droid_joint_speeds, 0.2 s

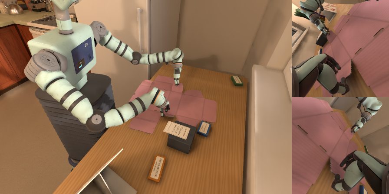R joints 55 26 -46 79 77 -72 -8, 555 -36 821, 15 -12 -98, 31 95 -7, 14, tips 12 19 91, 14 56 92, 5 36 62. L joints 48 21 12 59 83 -114 -53, 590 277 821, 16 9 -98, -10 99 8, 15, tips 12 -18 91, 14 -56 92, 5 -36 62. Torso joints 246. Base. Camera 621 -710 1497, -20 75 -63, 97 24 -2

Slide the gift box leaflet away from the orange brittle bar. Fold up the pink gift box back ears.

[0.03, -0.02, -0.02, -0.02, -0.04, -0.02, 0.06, 1.00, 0.004, 0.004, -0.005, 0.000, 0.000, 0.000, 0.000, 0.000, 0.000, 0.00, -0.01, -0.03, 0.05, -0.03, 0.00, 0.06, 1.00, 0.000, 0.000, 0.000, 0.000, 0.000, 0.000, 0.000, 0.000, 0.000, -0.001, 0.000, 0.000, 0.00]
